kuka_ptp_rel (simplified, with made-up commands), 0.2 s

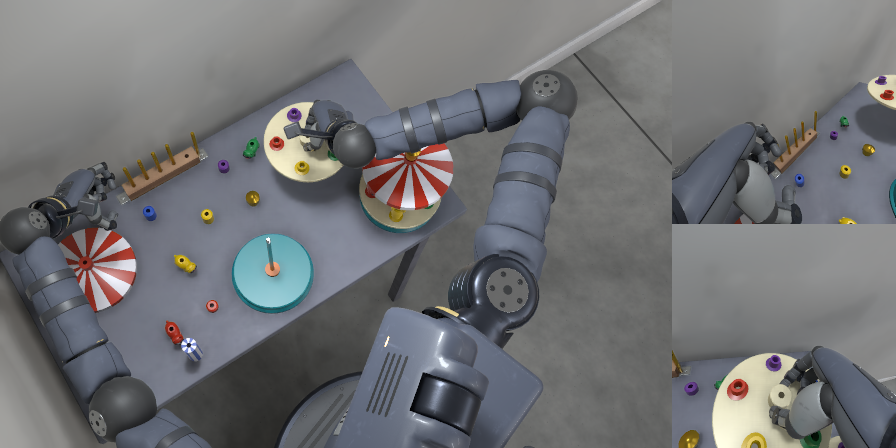R joints 101 72 -117 124 40 -72 123, 516 -348 962, 27 20 -94, 61 -79 1, 13, tips 15 27 124, 15 66 125, 6 45 63, -10 43 56, -22 42 51. L joints 70 3 -38 38 73 -74 -15, 685 -13 988, -31 -33 -89, -73 68 0, 25, tips 16 -19 107, 17 -75 107, 6 -43 74, -10 -40 66, -21 -39 59. Torso joints 710. Base. Camera 104 154 2216, 19 -30 -94, -77 -63 4

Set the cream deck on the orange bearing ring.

R: PTP_REL {A1 1.65, A2 2.24, A3 1.23, A4 2.38, A5 2.22, A6 3.49, A7 -7.68}
R: GRIP(0.0)
L: GRIP(25.0)
